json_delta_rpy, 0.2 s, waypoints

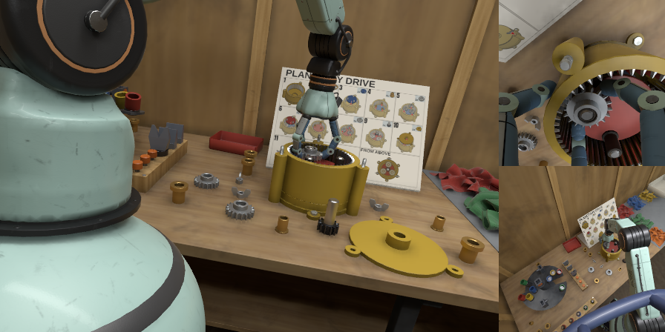R 473 -285 97, 0 1 -100, -90 -43 0, 58, tips 0 -42 147, 33 12 146, -32 13 146. Base. Camera -334 -211 342, 93 7 -35, 12 -99 12

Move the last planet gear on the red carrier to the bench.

{"arm": {"position": {"x": -7.2, "y": -3.7, "z": 14.0}, "rotation": {"roll": 0.0, "pitch": 0.3, "yaw": 0.0}, "grip": 0.30, "thumb": {"thumb_x": 0.0, "thumb_y": 22.4, "thumb_z": -6.2}, "index": {"index_x": -21.0, "index_y": -5.2, "index_z": -6.9}, "middle": {"middle_x": 19.9, "middle_y": -5.7, "middle_z": -6.9}}, "base": {"forward": -0.2, "left": -0.1, "turn_left": 0.0}}
